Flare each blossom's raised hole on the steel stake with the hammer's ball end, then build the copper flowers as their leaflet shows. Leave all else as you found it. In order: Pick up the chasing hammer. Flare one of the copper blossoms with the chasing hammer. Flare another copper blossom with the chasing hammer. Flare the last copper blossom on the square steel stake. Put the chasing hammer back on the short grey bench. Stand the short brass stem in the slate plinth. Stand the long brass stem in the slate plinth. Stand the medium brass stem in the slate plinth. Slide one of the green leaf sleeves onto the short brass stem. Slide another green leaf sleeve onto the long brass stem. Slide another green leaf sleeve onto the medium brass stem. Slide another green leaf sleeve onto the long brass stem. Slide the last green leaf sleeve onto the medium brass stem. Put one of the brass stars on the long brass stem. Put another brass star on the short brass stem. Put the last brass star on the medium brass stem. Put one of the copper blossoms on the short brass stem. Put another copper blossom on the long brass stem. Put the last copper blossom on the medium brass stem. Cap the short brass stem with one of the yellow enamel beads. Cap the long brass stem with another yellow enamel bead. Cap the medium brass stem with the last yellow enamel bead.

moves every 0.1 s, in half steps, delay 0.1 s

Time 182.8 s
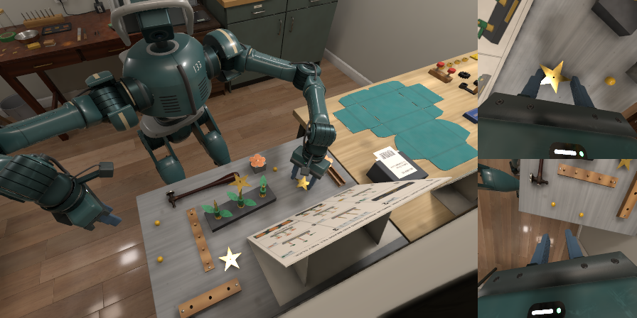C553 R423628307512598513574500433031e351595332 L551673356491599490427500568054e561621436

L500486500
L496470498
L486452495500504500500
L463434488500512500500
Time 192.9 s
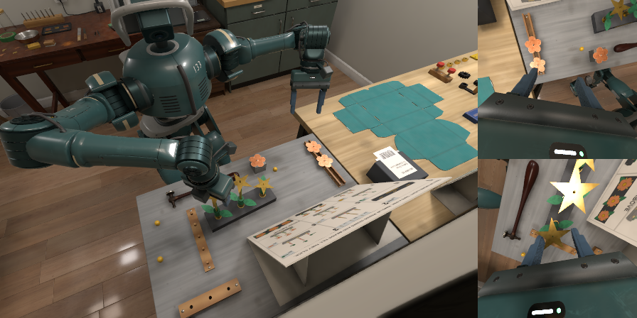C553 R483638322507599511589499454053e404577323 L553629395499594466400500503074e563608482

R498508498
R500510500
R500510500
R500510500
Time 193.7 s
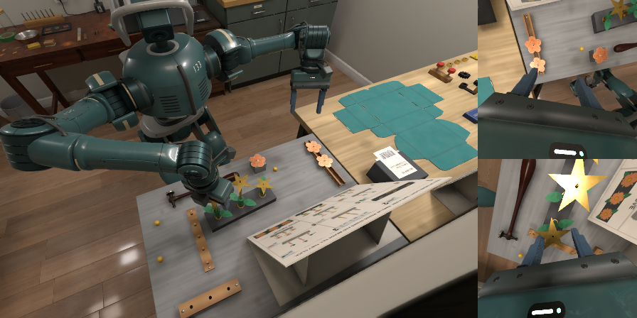C553 R482642322507599509589498454053e404579322 L553629395499594466400500503074e563608482

hold
R500504500
R500510500
R500512500
R500512500500500500521
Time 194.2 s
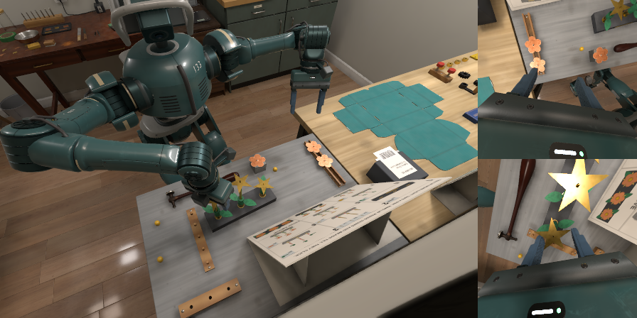C553 R482643322507599509589498454053e404579322 L553629395499594466400500503074e563608482

hold
hold
hold
hold
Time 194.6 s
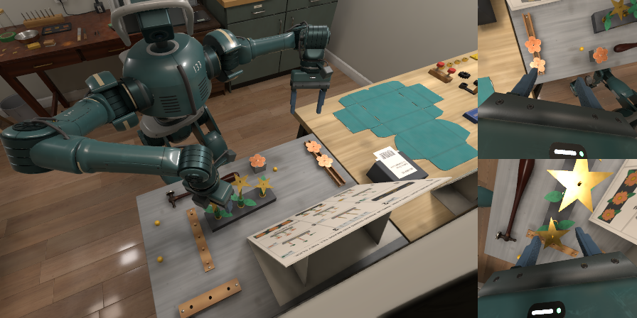C553 R482644322507599509589498454074e404580321 L553629395499594466400500503074e563608482

hold
L502498500500500500504
R500494500 L504494496
R498486498 L510492490498498500500
R496470498 L527510479498490500500
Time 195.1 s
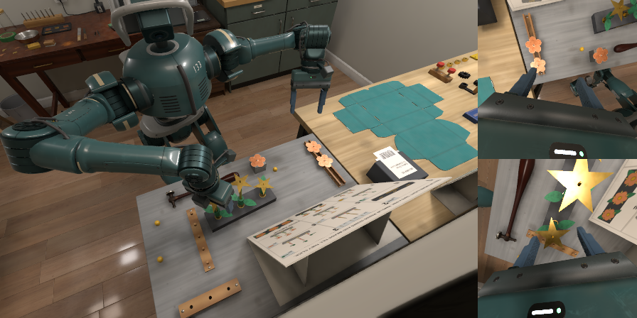C553 R482643322507599509589498454074e404579322 L554628395499594465400500503078e563607481

R490458496500504500500 L542536468498482498500
R459448486498524498500 L552562458498474498500
R421444478498548494500e403478514 L556580455496468500500
R399454475500564490500e377488518 L554586456494466500500e503520486
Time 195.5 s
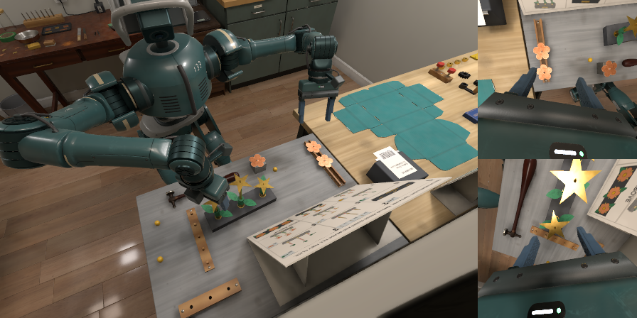C553 R478635320508599508585497447074e398577323 L562635388504593465400500490078e564610478

R391466473503574488500e369508524 L552588458492466498500e503520484
R389476471507580486500e367528528 L544580464494470498500
R389482473509580484500e373556528 L531568473494478498500
R387488473511580484500e381582528 L519548483496488498500
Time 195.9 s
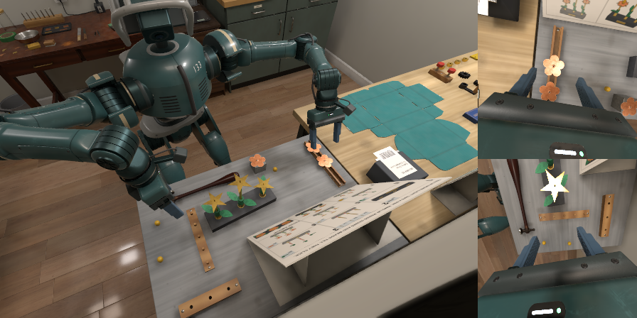C553 R452626313522598501538492408074e363582329 L573656379514592463406500465078e565615474

R387494473511576484500 L508530490
R399504475511562486500 L502512496
R417512480508546490500
R445518485506526494500 L502500500
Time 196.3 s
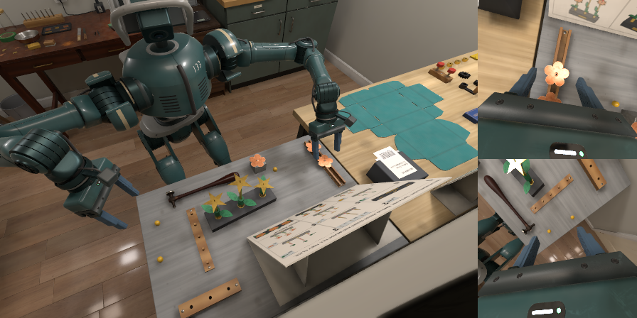C553 R429626308533594494487498401074e344602337 L575662377516591462408500462078e565616473

R472518493
R490512496
hold
hold
